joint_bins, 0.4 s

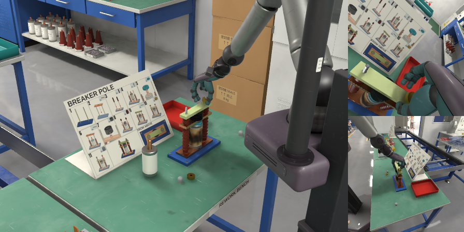R joints 11 44 15 108 -57 -8 31, 568 70 1014, 0 0 -100, 91 42 0, 34, tips 15 22 124, 24 72 125, 6 72 125, -10 40 66, -21 39 59. Torso joints 857. Camera -732 795 1756, 80 -37 -48, -42 -91 1

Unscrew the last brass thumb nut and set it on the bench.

152 128 143 133 116 131 124 83 128 128 128 128 124 128 128 124 128 128 128 128 128 128 128 128
